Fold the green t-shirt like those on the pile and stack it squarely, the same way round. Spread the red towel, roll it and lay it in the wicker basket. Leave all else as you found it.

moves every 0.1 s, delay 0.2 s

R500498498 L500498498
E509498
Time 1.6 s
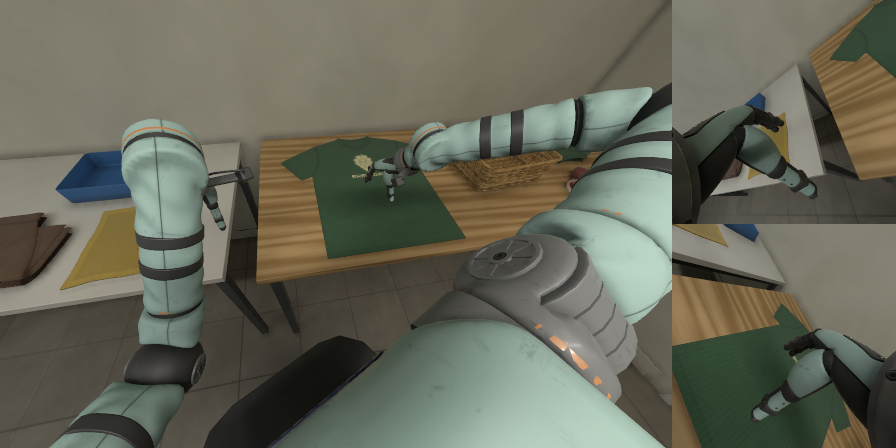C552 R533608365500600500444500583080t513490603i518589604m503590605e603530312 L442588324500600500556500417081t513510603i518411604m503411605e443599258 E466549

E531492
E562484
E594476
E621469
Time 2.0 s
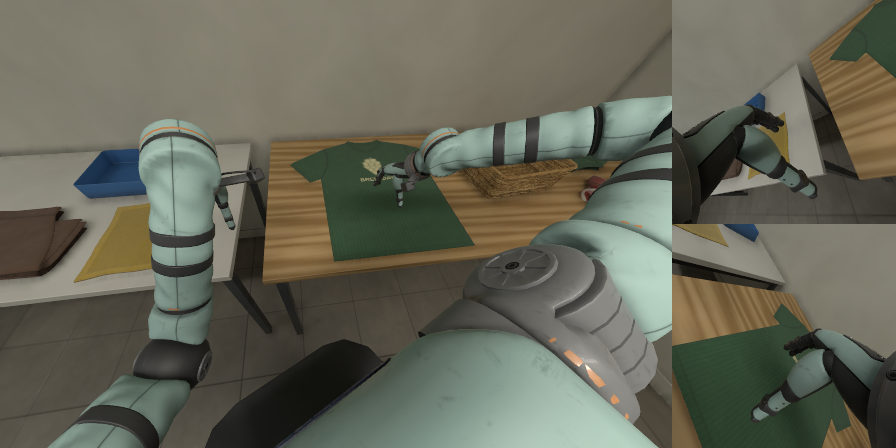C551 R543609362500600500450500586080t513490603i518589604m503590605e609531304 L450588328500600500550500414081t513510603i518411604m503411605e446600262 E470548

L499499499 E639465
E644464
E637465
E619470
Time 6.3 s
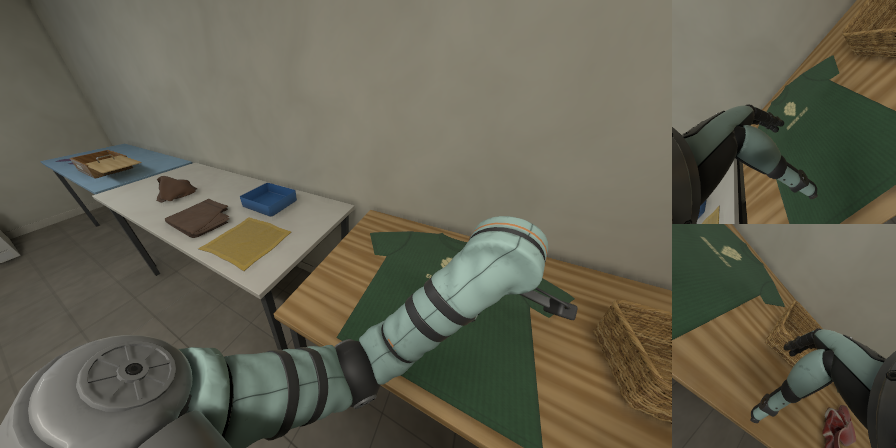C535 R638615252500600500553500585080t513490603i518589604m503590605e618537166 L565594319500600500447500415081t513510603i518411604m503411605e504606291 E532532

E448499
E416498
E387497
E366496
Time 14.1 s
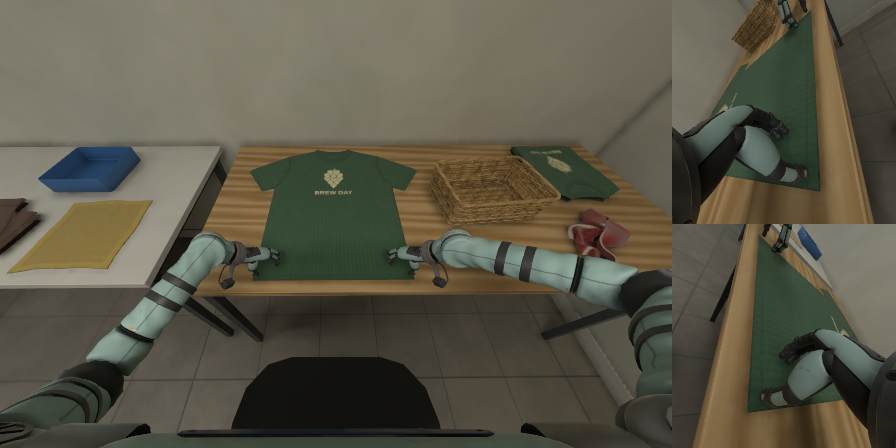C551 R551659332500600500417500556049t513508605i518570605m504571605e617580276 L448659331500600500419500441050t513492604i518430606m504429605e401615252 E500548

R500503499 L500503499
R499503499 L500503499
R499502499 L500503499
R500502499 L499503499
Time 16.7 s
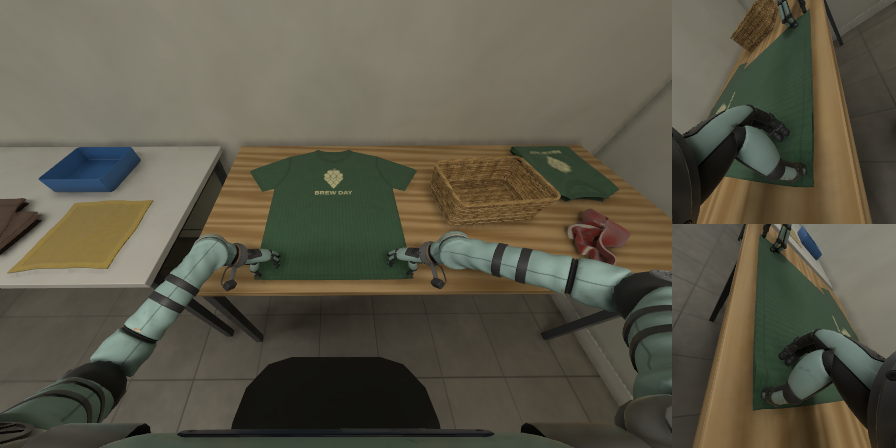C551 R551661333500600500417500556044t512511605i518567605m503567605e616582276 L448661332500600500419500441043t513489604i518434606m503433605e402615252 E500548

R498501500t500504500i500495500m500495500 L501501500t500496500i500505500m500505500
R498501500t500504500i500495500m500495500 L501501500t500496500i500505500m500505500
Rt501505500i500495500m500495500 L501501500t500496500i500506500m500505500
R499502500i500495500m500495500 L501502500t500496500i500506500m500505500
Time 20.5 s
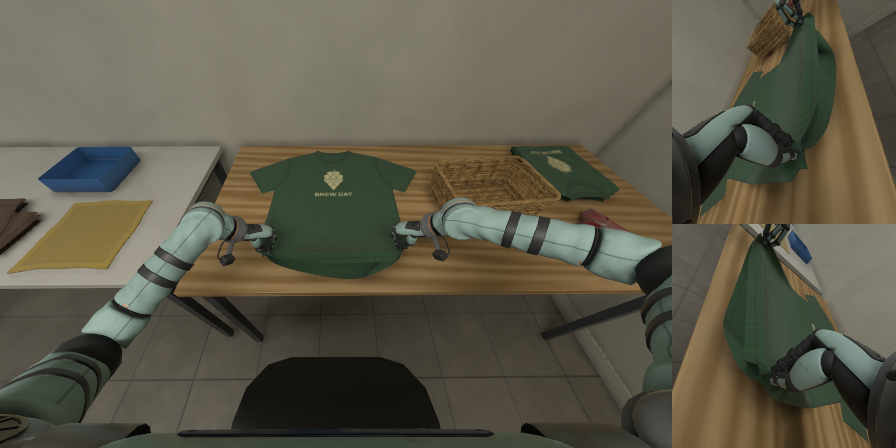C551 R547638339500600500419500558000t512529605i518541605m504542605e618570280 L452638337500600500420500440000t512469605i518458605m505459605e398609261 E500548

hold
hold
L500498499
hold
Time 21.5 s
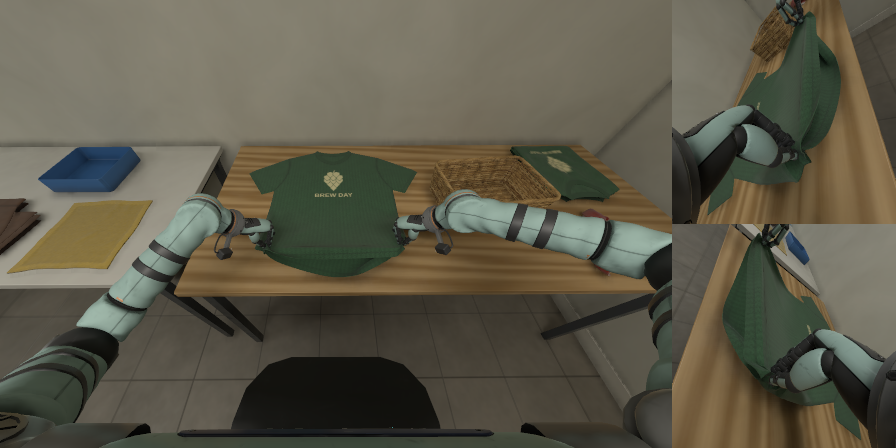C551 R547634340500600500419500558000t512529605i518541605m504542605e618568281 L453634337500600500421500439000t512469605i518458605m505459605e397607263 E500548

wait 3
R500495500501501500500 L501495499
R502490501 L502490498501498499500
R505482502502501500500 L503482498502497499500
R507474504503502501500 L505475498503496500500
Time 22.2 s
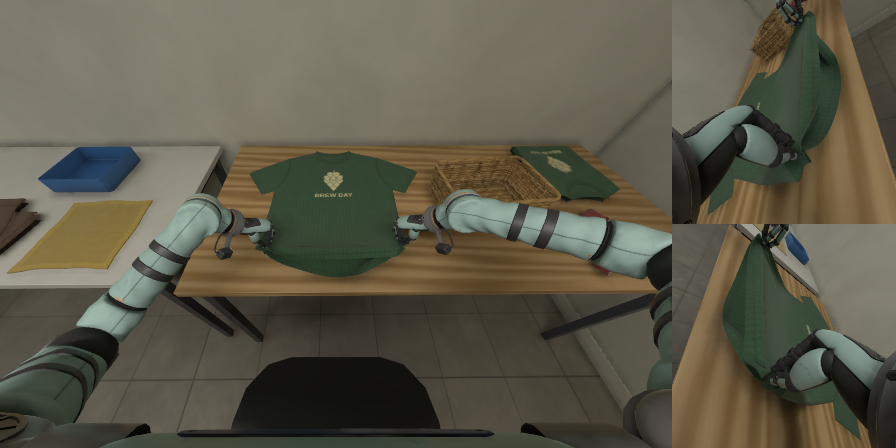C551 R547633340500600501419500559000t512529605i518541605m504542606e618567280 L453633337500600500421500439000t512469605i518458605m505459605e397607263 E500548

R507469506504503501500 L506469497504495500500
R508466507504504501500 L507465496504494499500
R508464509504504501500 L508464497504494499500e499492510
R507464510504504501500 L508464497505495499500t506463479e500492512
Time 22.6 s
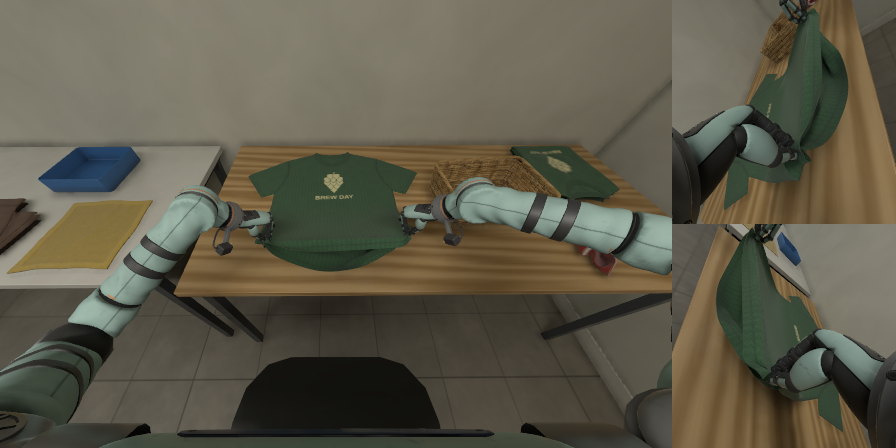C551 R550623342499600505421496561000t512529605i518541605m504542606e621562279 L455623337500600505425503434000t512469605i518458605m505459605e395604265 E500548

R506463511505503501500 L508464497505495499500e499489514
R505464511504503501500 L508464496504494500500m500512493e499486516
R504464511504504501500 L509464496504494500500i496525486e500484517
R504464512505504501500 L509465496504495499500e501484517
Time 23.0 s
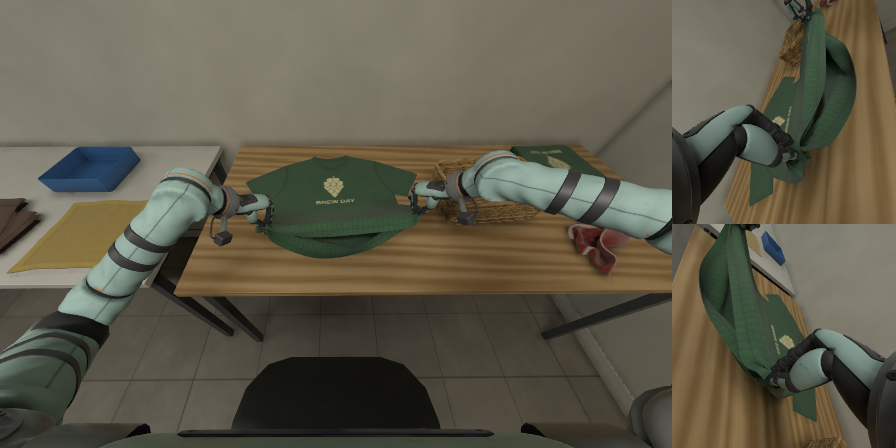C551 R553608347498599511425491565000t511530605i518541605m504543606e623554277 L459608336501599512431509428000t512468605i518458605m505459605e394600270 E500548

R502465512506504502500 L509465496505494497500e501486516
R501465512507504502500 L509464496507494496500e502487514
R501465513508504502500 L508465495507494496500m501512493e503487514
R501465514508504502500 L508465495507493496500e504486515
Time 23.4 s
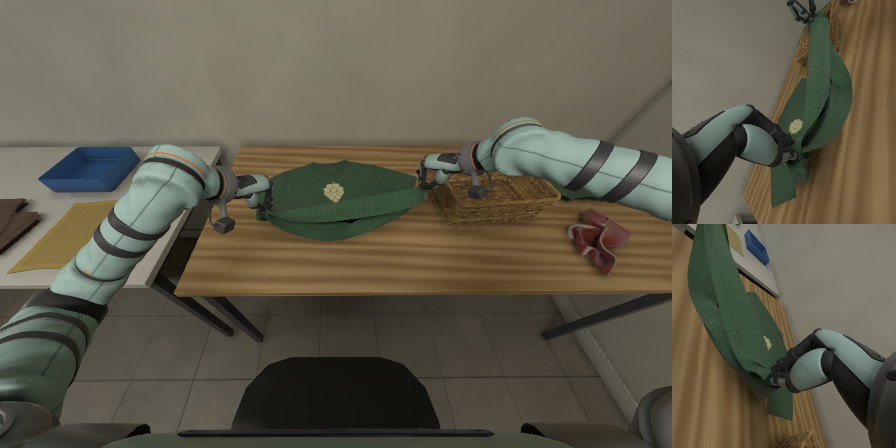C551 R554592353497598519429484569000t511530605i518541605m504543606e623549277 L463593335501598519438515423000t512468605i518459605m503459605e394593277 E500548

R501466515508504501500 L509466495508493496500
R501466516508504501500 L509466495508494496500
R500467516508503502500 L509467495507494495500
R500467516508503502500 L509467495507494495500
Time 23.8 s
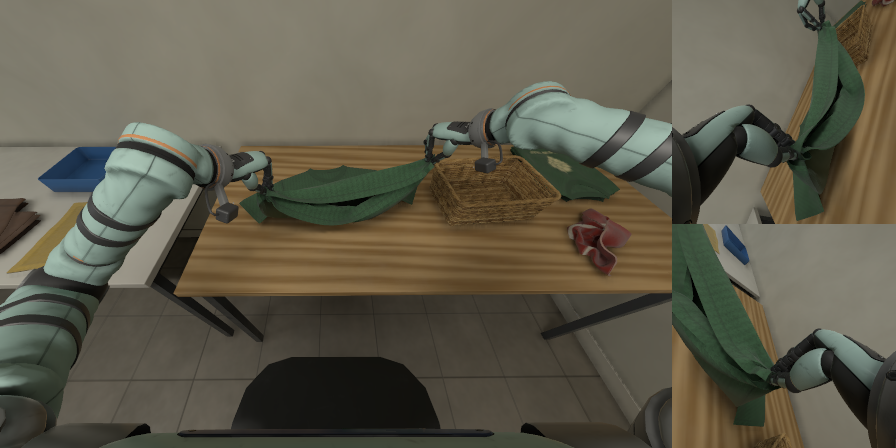C551 R555577361496595530434475571000t511530605i518541605m504543606e622544278 L467577334504595530448528419000t512468605i518459605m504459605e396586284 E500548

R500466517508504502500 L509468495507494496500e509481516
R500467517508504502500 L509468495507494496500e511481516
R500471515507503501500 L508471495507495496500
R500476513506503501500 L507475495506496497500
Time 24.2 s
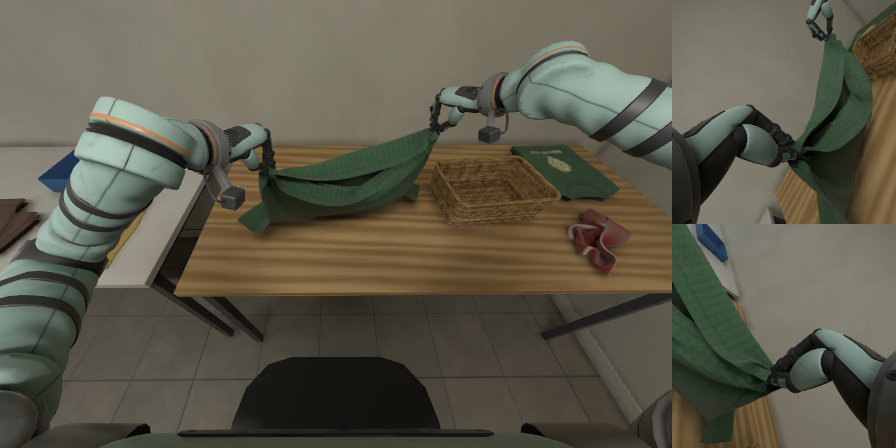C551 R555563369495591541439465571000t511530605i518541605m504543606e620542280 L471563332507591541458540419000t512468605i518459605m504459605e398577291 E500548

R499482509504502501500 L505482496504497498500
R499488505503501500500 L503489497
R499493501502501500500 L501494498501499499500
R499497499
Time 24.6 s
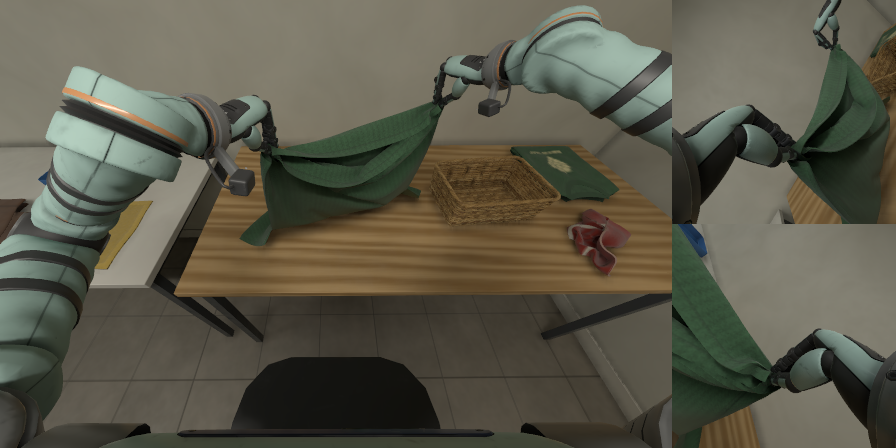C551 R555553375495587548442458570000t511530605i518541605m504543606e617540283 L474553331508587549465548420000t512468605i518459605m504459605e402569296 E500548

hold
hold
hold
hold
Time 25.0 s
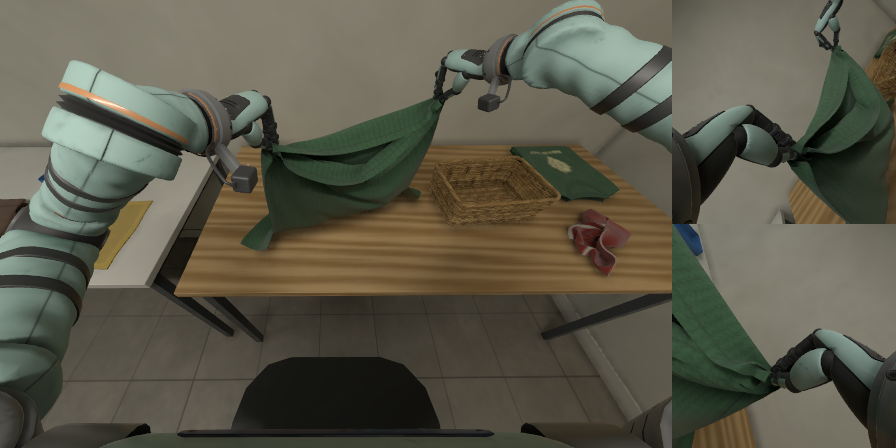C551 R555552376495587550443457570000t511530605i518540605m504543606e617540284 L475552331508586549466549420000t511468605i518459605m504460605e402568297 E500548

L499498498
hold
hold
L499499498
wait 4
B500496503
Lt506463479 B500487510
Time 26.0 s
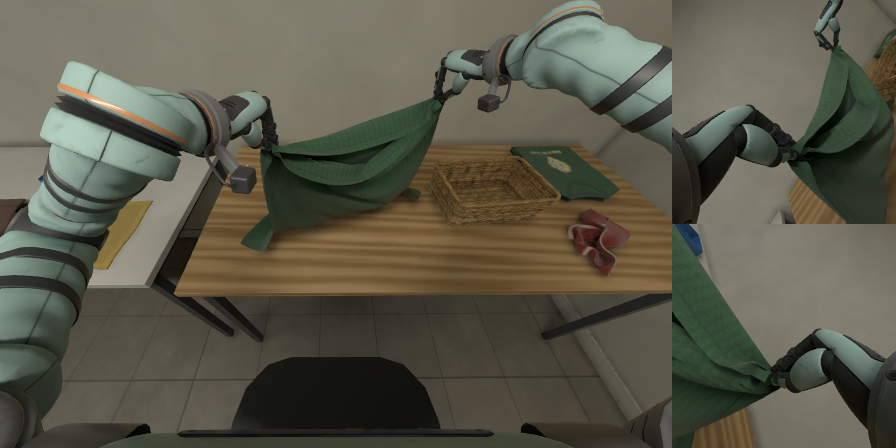C551 R555552376495587550443457570000t511530605i518541605m504543606e617540284 L474552331508586549466549420000t511468605i518459605m504460605e402568296 E500548

B500477518
L506497498500500501500 B500468524
L508497498 B500459531
B500451537
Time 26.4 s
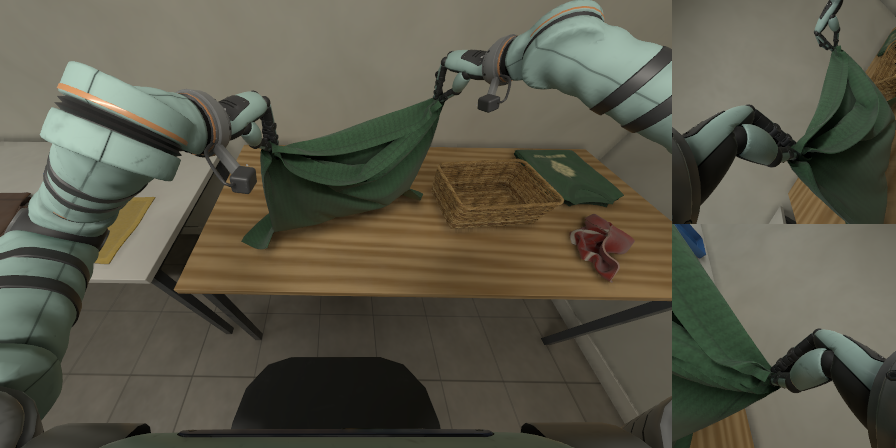C551 R556552376496587550442457570000t511530605i518541605m504543606e619540284 L475552331509586549467549420000t511468605i518459605m504459605e404568296 E500548

B501445542
B502441545
B502437548
B501434550
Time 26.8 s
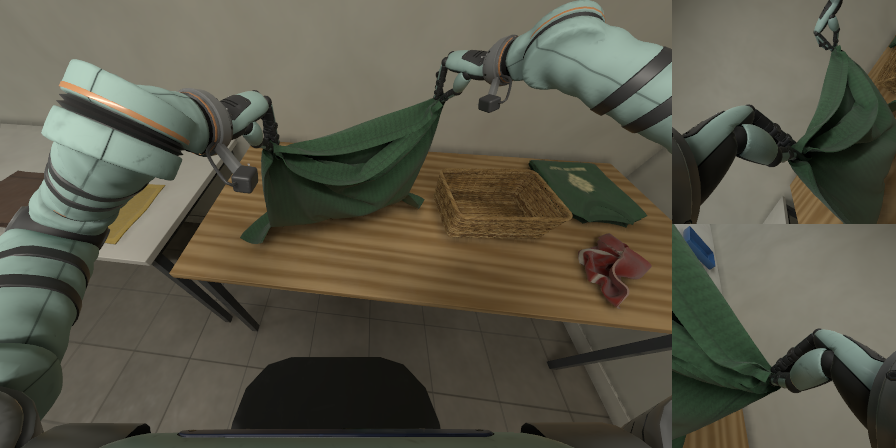C551 R555552377495587550443457570000t511530605i518541605m504543606e617540284 L475552331508587549466549420000t511468605i518459605m504459605e402567297 E500548

B501433551
B502434550
B502436549
B501439546
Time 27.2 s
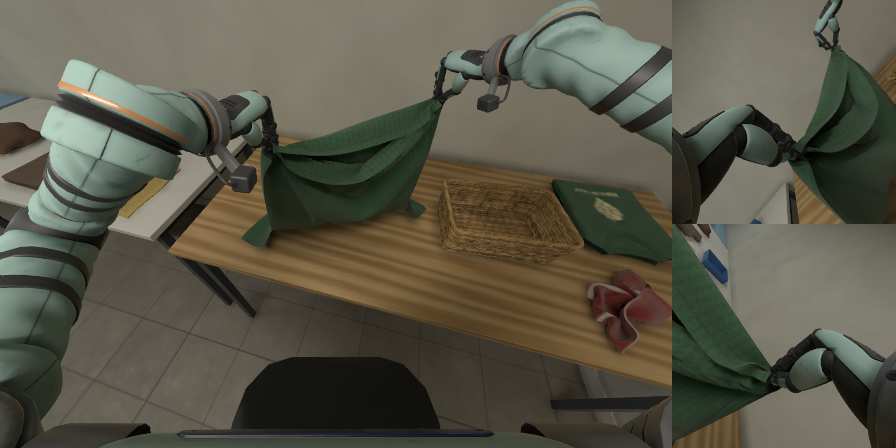C551 R555552377495587550443457570000t511530605i518541605m504543606e617540284 L475552331508587549466549420000t511468605i518459605m504459605e402567297 E500548

B501445542
L496499499 B501451537
B501458532
B500467526
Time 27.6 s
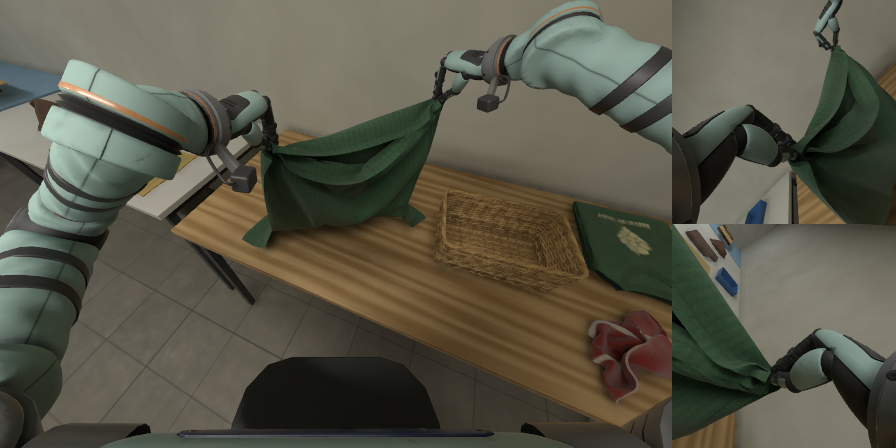C551 R555552377495587550443457570000t511530605i518541605m504543606e615540284 L474552331508587549466549420000t511468605i518459605m504459605e401567297 E500548

B500476519
B500485511
hold
hold
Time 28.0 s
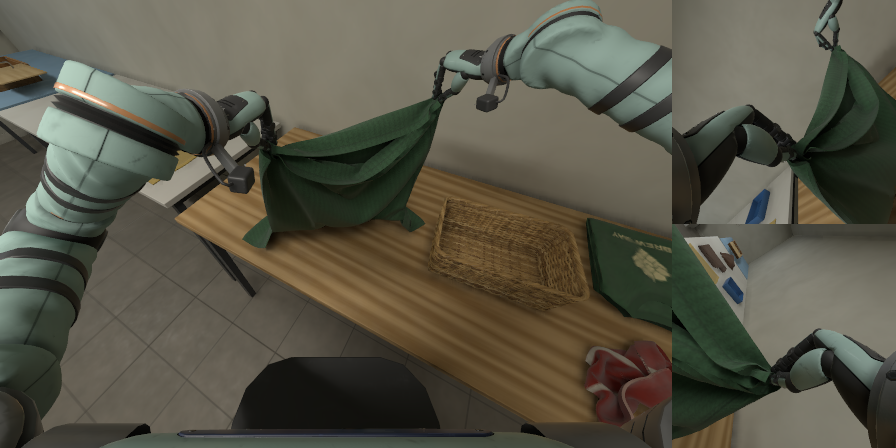C551 R554552376495587550443457570000t511530605i518541605m504543606e615540284 L474552331508587549466549420000t511468605i518459605m504459605e400568296 E500548

hold
hold
hold
hold
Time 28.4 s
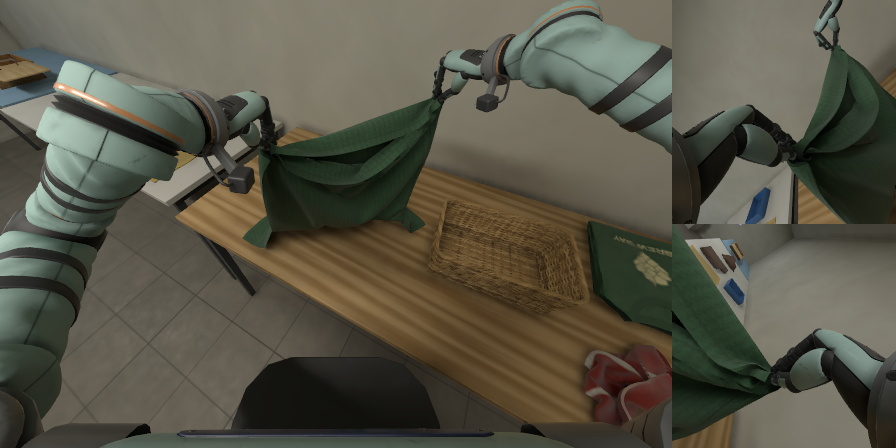C551 R555552376495587550443457570000t511530605i518541605m504543606e617540284 L474552331508587549466549420000t511468605i518459605m504459605e402567296 E500548

hold
hold
R499495500 L500496499
R501492501501500500500 L502493499501499499500
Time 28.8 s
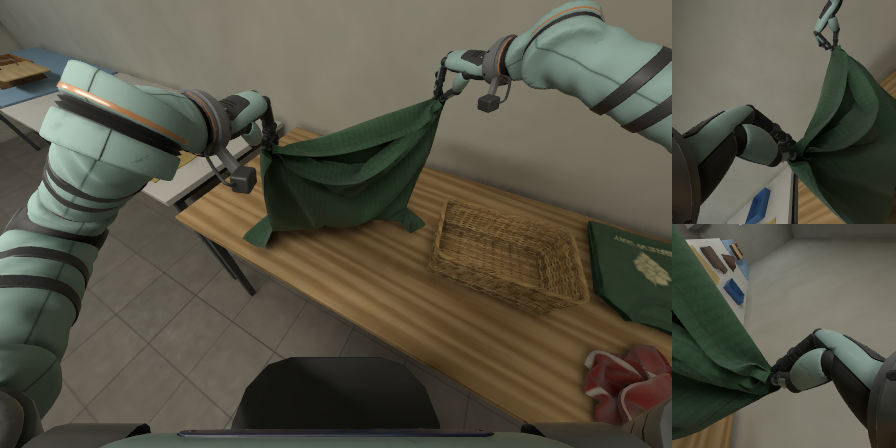C551 R555552376495587550443457570000t511530605i518541605m504543606e617540284 L474552331508587549466549420000t511468605i518459605m504459605e401567296 E500548

R506487504503501501500 L507487499502499498500
R511482507504502502500 L511481499503498497500
R514478509504502502500 L515477499504497496500
R515475510505502502500 L517475499504497496500
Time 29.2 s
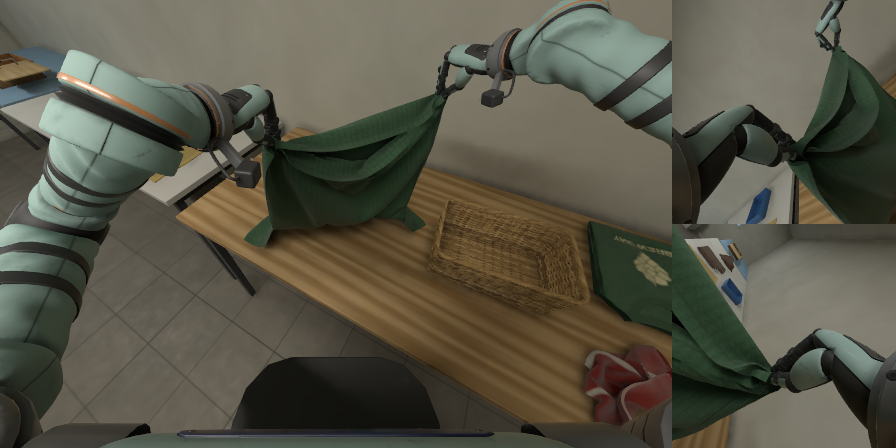C551 R557549378495586552444455569000t511530605i518541605m504543606e617540284 L476549331509586551468550420000t511468605i518459605m504459605e404565298 E500548

R514474510505502502500 L518474499504498495500
R513474510505502502500 L518474498505498495500e522484511
R513474510506503502500 L518474497505497495500e523483510
R513474510506503502500 L519474497505497495500e522480508
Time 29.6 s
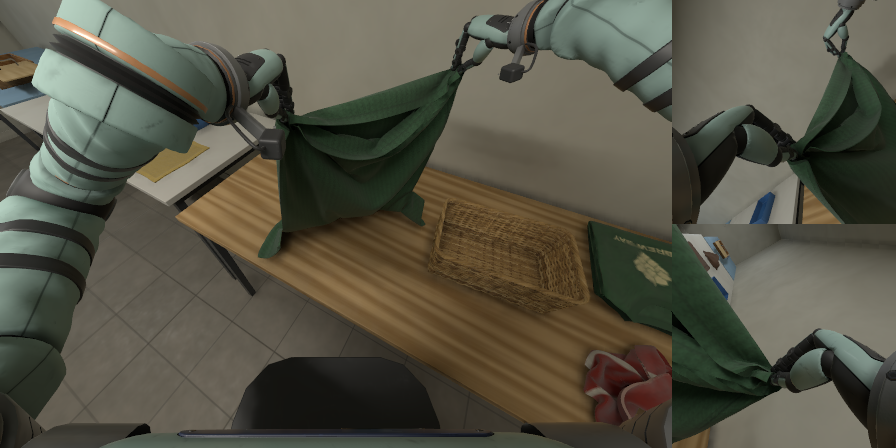C551 R563539383494582557447449568000t511530605i518541605m504543606e616538284 L484539332512582556474557422000t511468605i518459605m504459605e410555303 E500548

R512474509505502502500 L519475496505497495500e523482507
R512476508505502502500 L519476495505497495500
R511475508506503502500 L520475495505498495500
R510475508506503502500 L520476494505498495500
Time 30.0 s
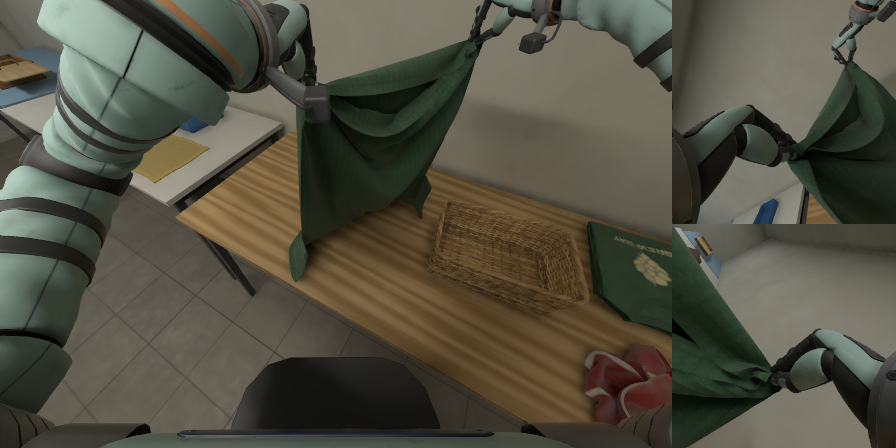C551 R569529388493577563451442565000t510530605i518540605m504543606e614536285 L492528332515577562482564425000t511468605i518459605m504459605e420546307 E500548

R509476507505502502500 L519476493504497495500
R508476506505502502500 L519477493504497495500
R507477506505502502500i497479487 L520477492503498495500
R507478506504502502500 L521477492503499495500
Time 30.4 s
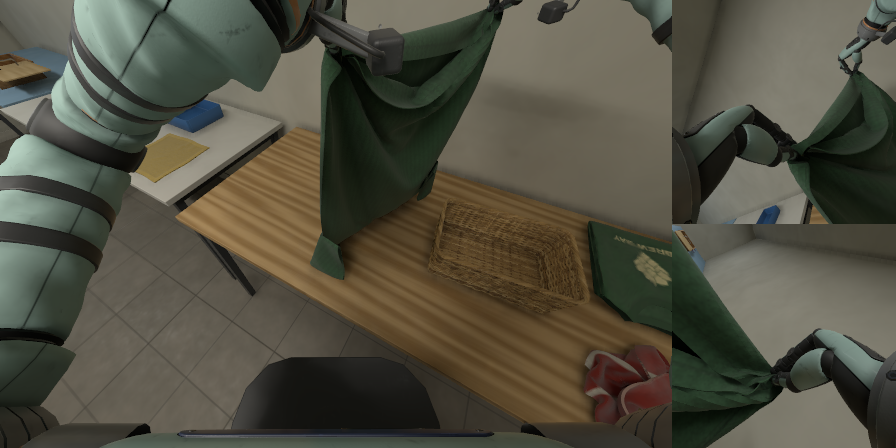C551 R574518392493572569456436562000t509531604i518538604m504543606e612534287 L502518330517572567490569429000t511468605i518459605m504459605e430537308 E500548

R507477506504502502500 L521478491503499495500e517476495
R506478506504502502500 L520479491503499495500e514474493
R506478505504502502500 L520479490502499495500
R506479505504502502500 L521479490502498495500
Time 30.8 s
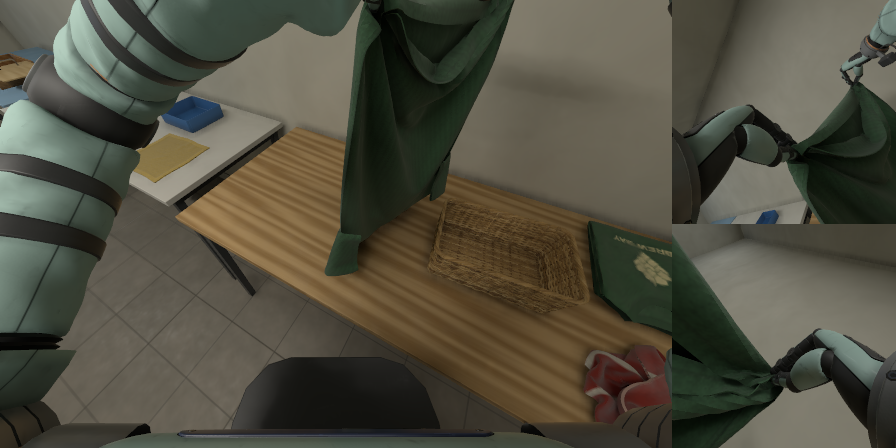C551 R578509396492567574460430559000t509531604i518538604m504543606e608532290 L512508328520568571497573431000t511468605i518459605m504459605e440527307 E500548

R505479504504502502500 L522480490503498495500
R505480504503502502500 L523481489503499495500
R504480504503502502500 L523481488503499494500
R503481503504502502500 L521482488502499495500
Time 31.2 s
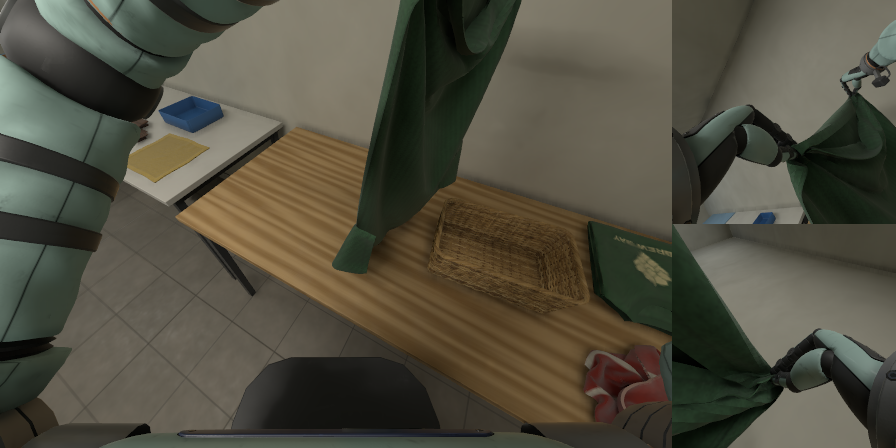C551 R581500399492563577464426556000t509531604i518538604m504543606e604529293 L522500325523564574505575434000t511467605i518459605m504459605e450518304 E500548

R502483502504502502500 L519484489502499496500
R501486501503502501500 L516486490502499496500
R500489500502501501500 L511490492502499497500
R499493499 L506493494502500498500
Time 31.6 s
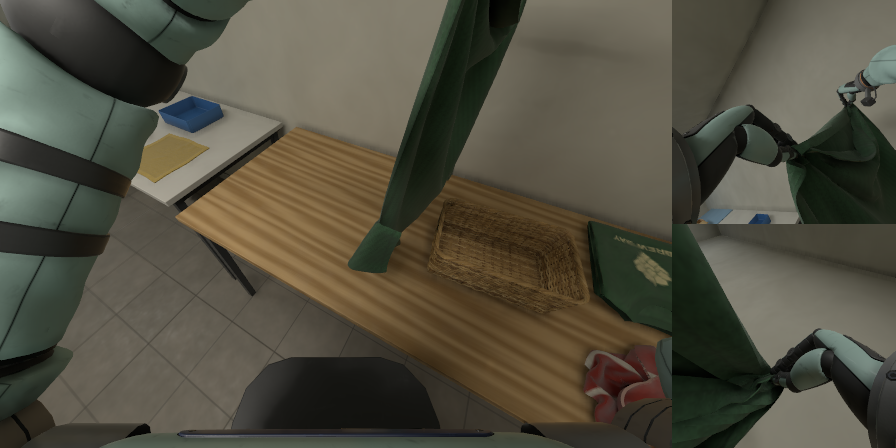C551 R583493402492559580468422554000t509532604i518538604m504543606e600526295 L533492321526560576511576436000t511467605i518459605m504459605e460512299 E500548

R498496499501501500500
R498497499
hold
hold
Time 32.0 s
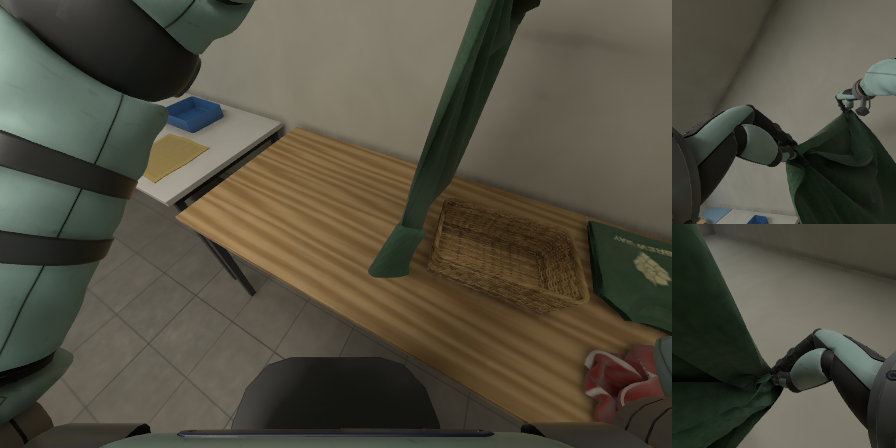C551 R584490403492557582469421553000t509532604i518538604m504543606e598524296 L537489319527557577514577438000t511467605i518459605m504459605e464510297 E500548

hold
hold
R498498497 L498498497
R497498497
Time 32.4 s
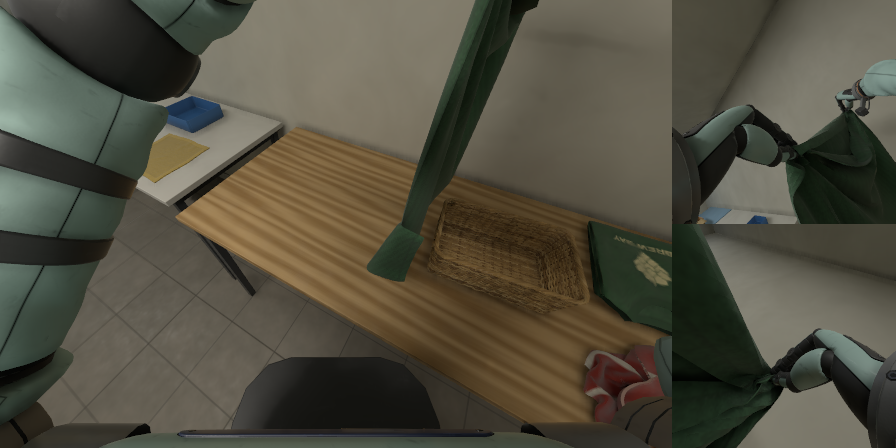C551 R584490403492557582469421553000t509532604i518538604m504543606e598524295 L536489319527557577514577438000t511467605i518459605m504459605e464510297 E500548

R497498497
hold
hold
hold
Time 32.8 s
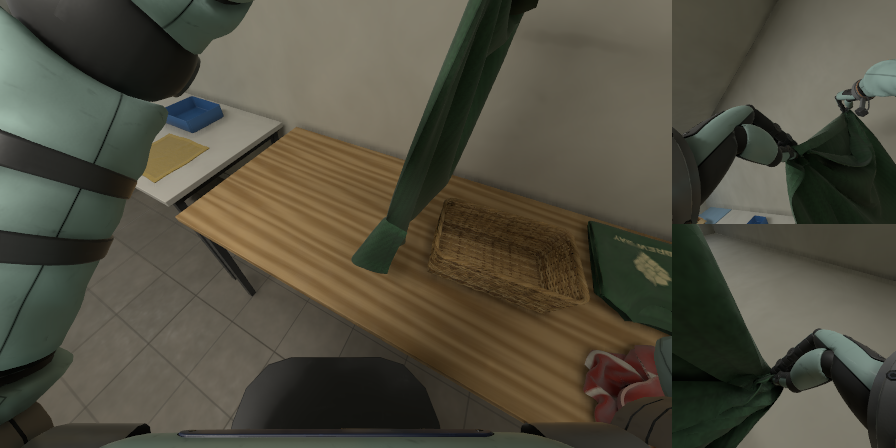C551 R583490402492557582469421553000t509532604i518538604m504543606e598525295 L536489319527557577514577438000t511467605i518459605m504459605e464510297 E500548

hold
hold
hold
hold
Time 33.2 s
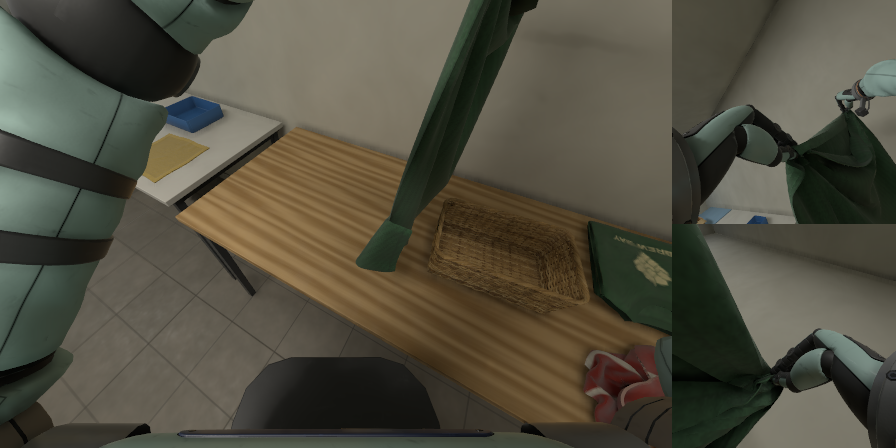C551 R583490402492557582469421553000t509532604i518538604m504543606e598525295 L536489319527557577514577438000t511467605i518459605m504459605e464510297 E500548

hold
hold
hold
hold
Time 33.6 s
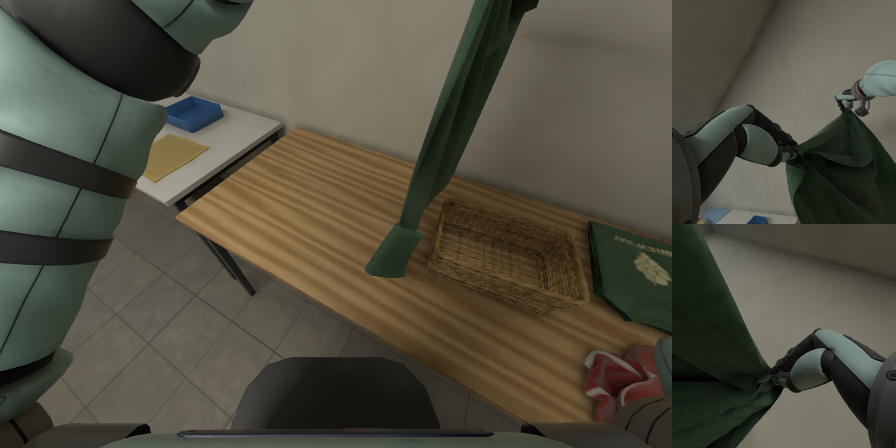C551 R584490402492557582469421553000t509532604i518538604m504543606e598525295 L536489319527557577514577438000t511467605i518459605m504459605e464510297 E500548

hold
hold
hold
hold
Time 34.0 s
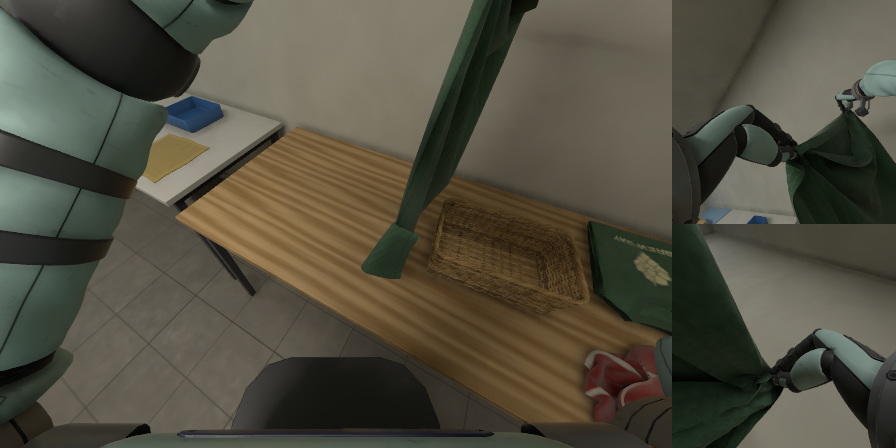C551 R584490402492557582469421553000t509532604i518538604m504543606e598525295 L536489319527557577514577438000t511467605i518459605m504459605e464510297 E500548

hold
hold
hold
hold
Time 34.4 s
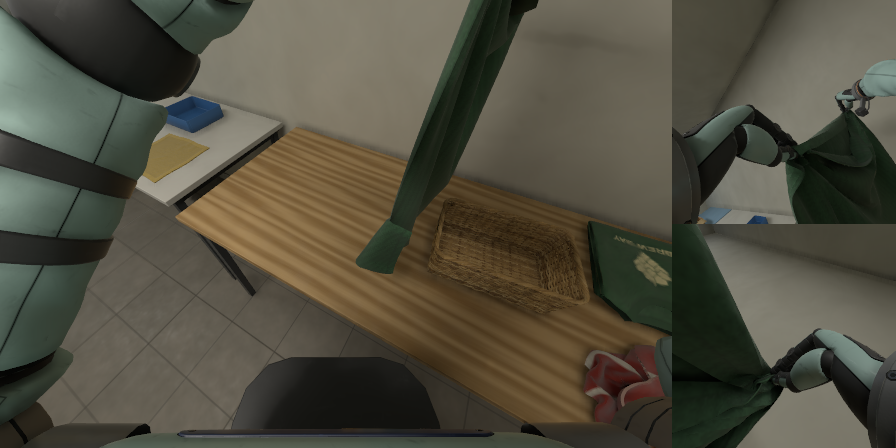C551 R583490402492557582469421553000t509532604i518538604m504543606e598525295 L536489319527557577514577438000t511467605i518459605m504459605e464510297 E500548

hold
hold
hold
hold
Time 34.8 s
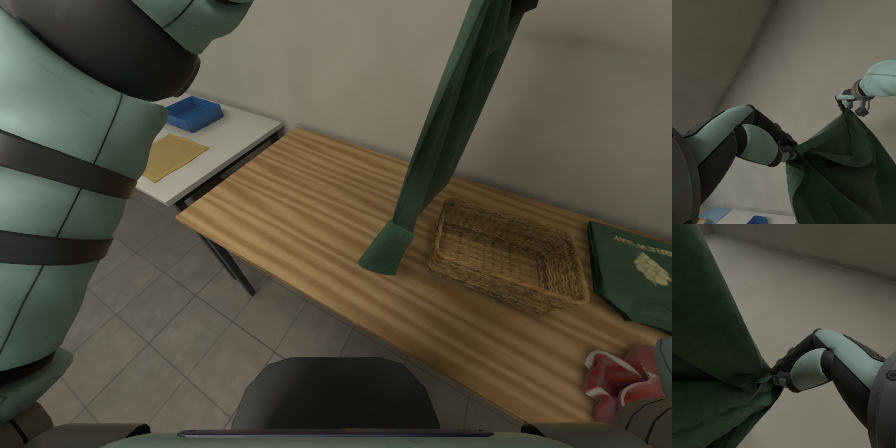C551 R584490402492557582469421553000t509532604i518538604m504543606e598525295 L536489319527557577514577438000t511467605i518459605m504459605e464510297 E500548

hold
hold
hold
hold
hold
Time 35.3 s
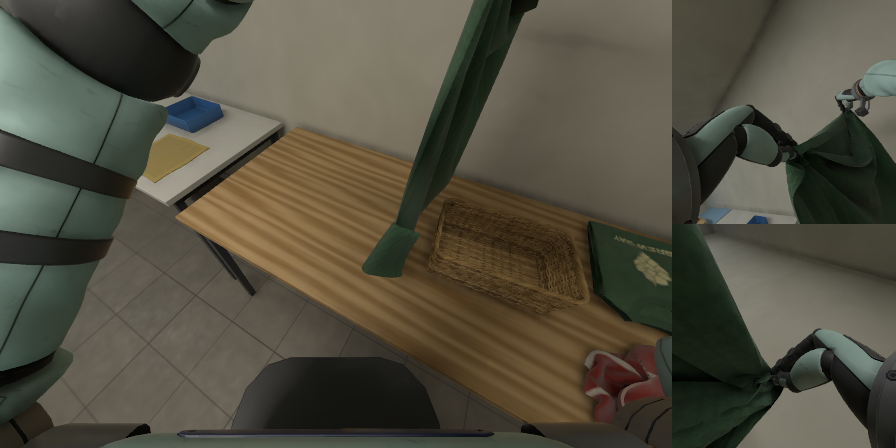C551 R584490402492557582469421553000t509532604i518538604m504543606e598525295 L536489319527557577514577438000t511467605i518459605m504459605e464510297 E500548

hold
hold
hold
hold
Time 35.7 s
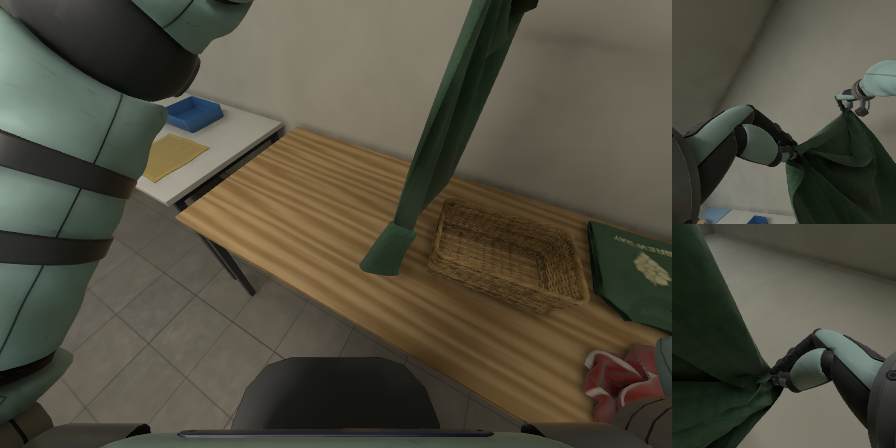C551 R584490402492557582469421553000t509532604i518538604m504543606e598525295 L536489319527557577514577438000t511467605i518459605m504459605e464510297 E500548

hold
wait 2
R497500498500499500500 L497501498499500500500
R496503499499499500500 L496504498497500500500
R493510501498500500500 L493510500497500501500
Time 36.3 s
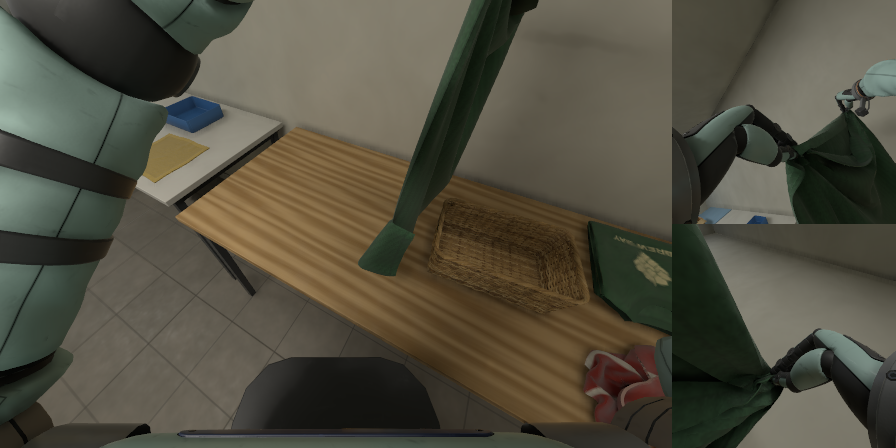C551 R584490402492557582469421553000t509532604i518538604m504543606e598525295 L536489319527557577514577438000t511467605i518459605m504459605e464510297 E500548

R490517503 L490517502497500501500e488504506
R488521504499500499500 L487522504496500501500e480497504
R486523505498500499500 L485525505496499501500e476494502
R484525506498500500500e500509503 L484525506495499501500e479500504
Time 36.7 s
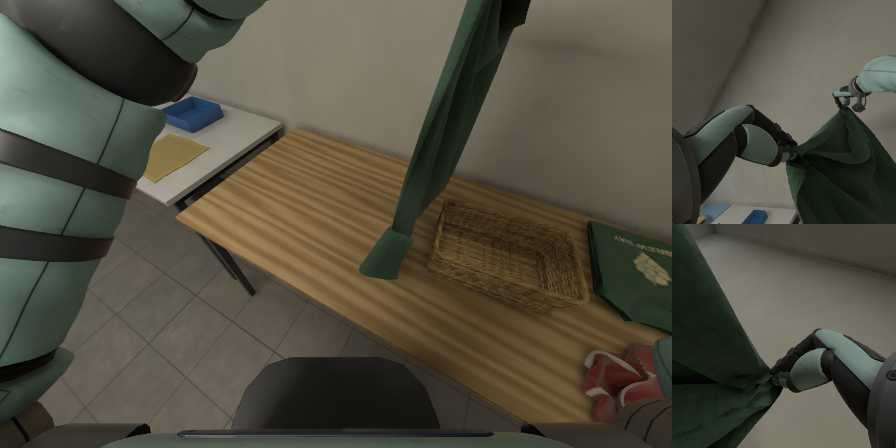C551 R581495404492559580469422554000t509531604i518538604m504543606e599527296 L534495320527561575513575435000t511467605i518459605m504459605e461512299 E500548

R483524506497499500500 L483524507494500502500e479501504
R482522507497499500500 L482522508494500502500e477501504
R480521508497500500500 L480522509494500502500e478507506
R479521509 L479521509495500502500e480514508
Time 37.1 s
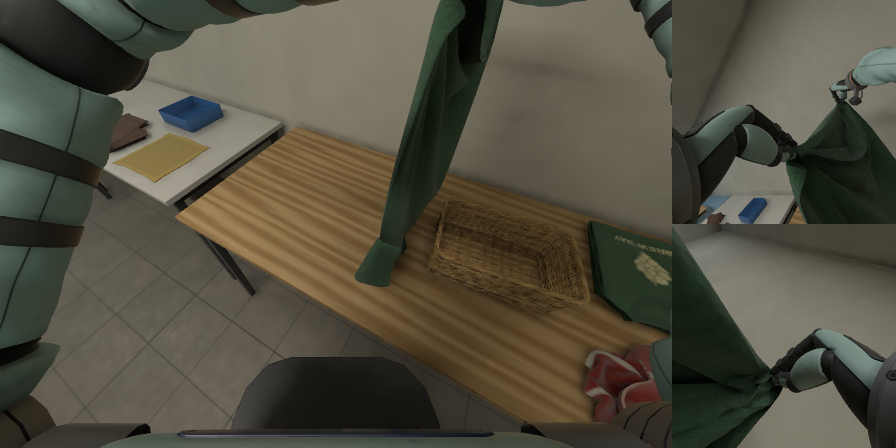C551 R575506407492562578468424557000t509531604i518538604m504543606e600531296 L528506323525566570512570430000t511467605i518459605m504459605e451510300 E500548

R479521509498500499500 L479520509496500502500
R478521509498500499500 L480520510496500501500
R479519509498500500500 L479520510496500501500
R479519509498500500500 L479520509496499501500
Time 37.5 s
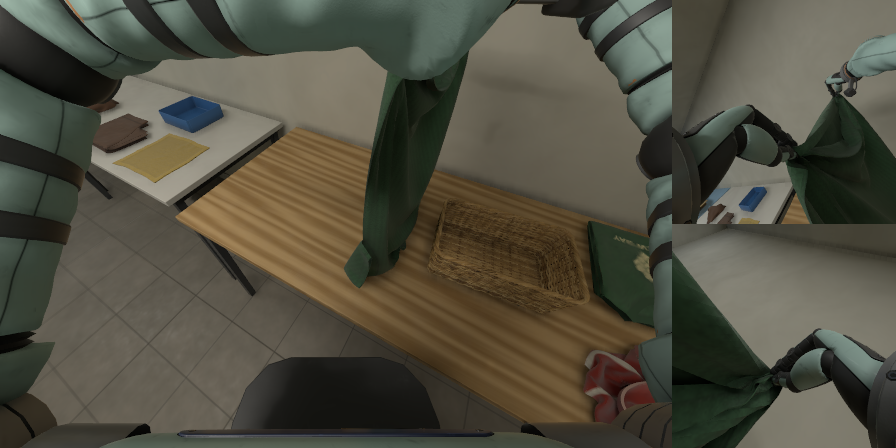C551 R567517411492565576468426560000t509531604i518538604m504543606e596534300 L519517328523572565510565425000t511467605i518459605m504459605e441515303 E500548

R478519509498500500500 L479519509497499501500
R479520509 L479520510497500501500
R478520509499500499500 L479520510497500502500
R478520509498500499500 L479520510497500502500
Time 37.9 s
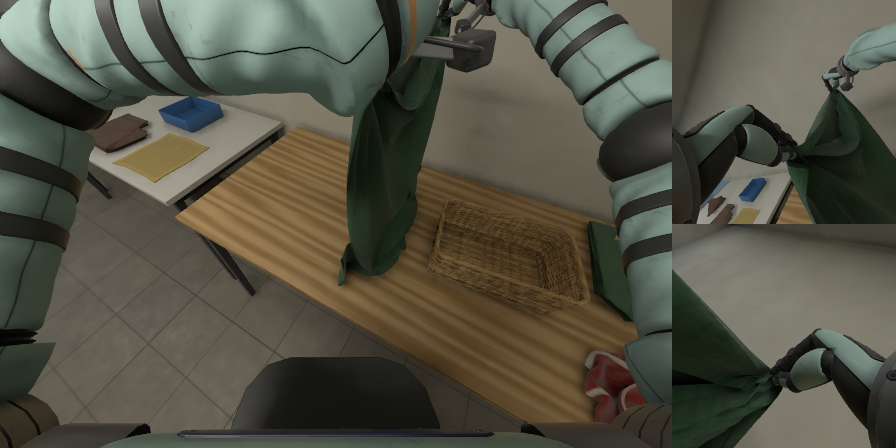C551 R558526416492567574468428562000t509531604i518538604m504543606e589537303 L511527332522576561509561421000t511467605i518459605m504459605e432522305 E500548

R479520509 L479520510497500501500e479525502
R479519509499500500500 L479519510497500501500e481529501
R479519509499500500500 L479519509497499501500e482529500
R481517507499501500500 L481518508497499501500
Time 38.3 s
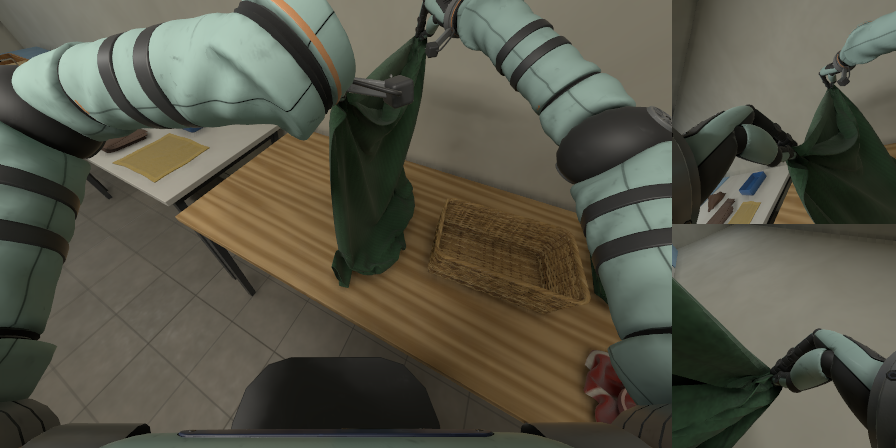C551 R549536421492569572467430563000t509531604i518538604m504543606e581541307 L502537338520579558508557418000t511467605i518459605m504459605e423532306 E500548

R484514505 L484515507
R489509503499500500500 L489509504499500500500
R493506500 L494505501
hold
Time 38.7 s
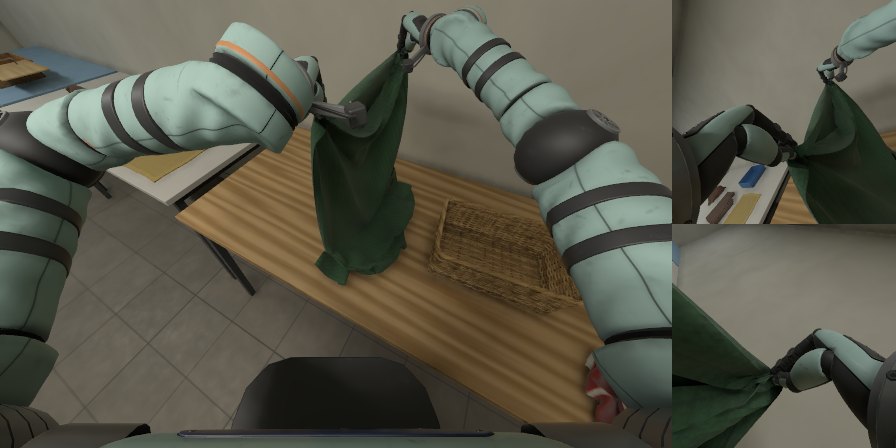C551 R541545426493570571468431565000t509531604i518538604m504543606e570542310 L494545342519582555508554416000t511467605i518459605m504459605e415542305 E500548

R500499496 L501499499
hold
hold
hold
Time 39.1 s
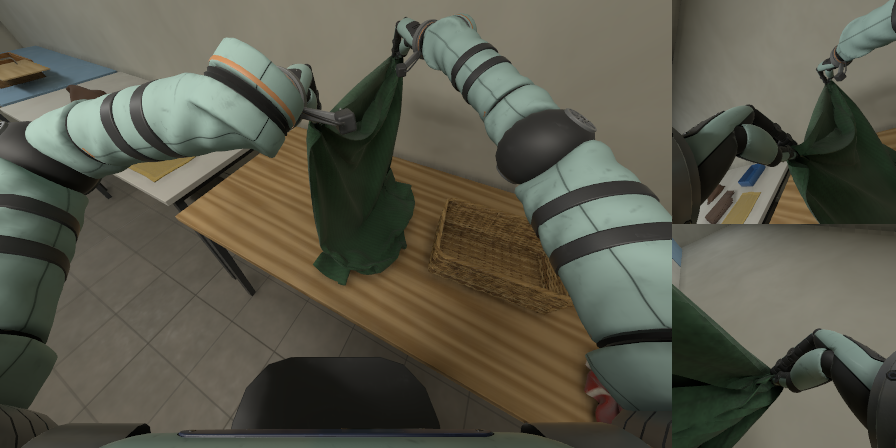C551 R539547427493571570467432565000t509531604i518538604m504543606e565543310 L492547343519582554508554416000t511467605i518459605m504459605e414543304 E500548

hold
R500498496
R501498495
hold
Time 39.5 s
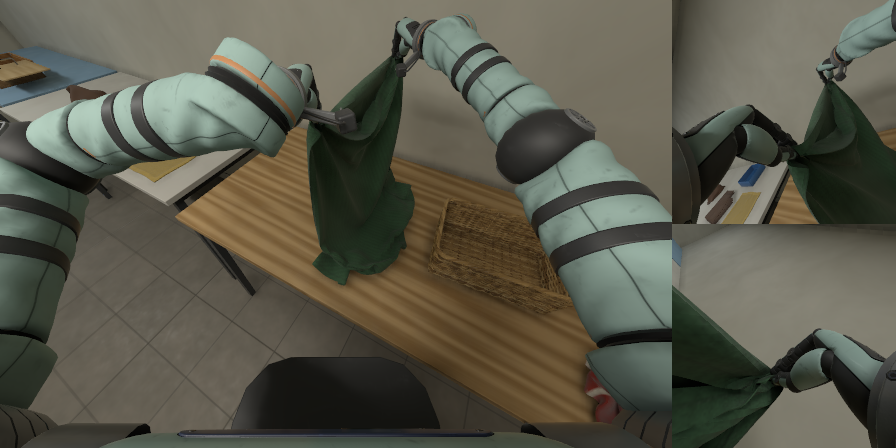C551 R539547427493571570467432565000t509531604i518538604m504543606e565543310 L492547343519582554508554416000t511467605i518459605m504459605e414543304 E500548

hold
hold
L500498499
hold
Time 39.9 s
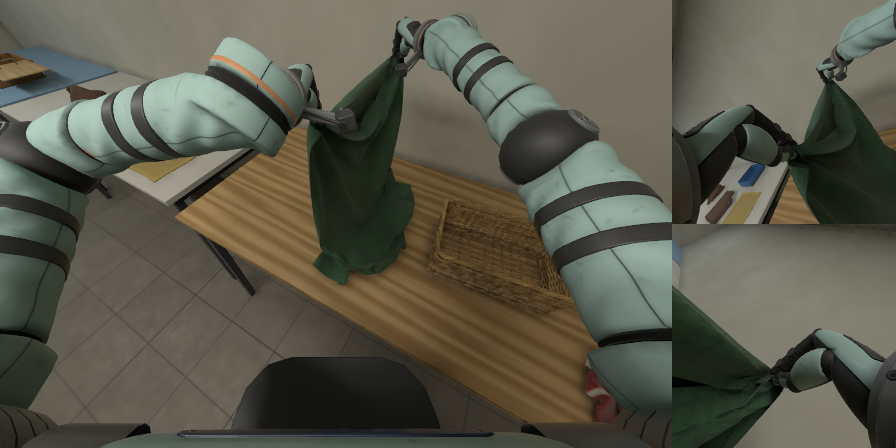C551 R540547427493571570467432565000t509531604i518538604m504543606e566543310 L492547343519582554508554416000t511467605i518459605m504459605e414543304 E500548

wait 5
B503505500
B509515501
B515527502
B521538502
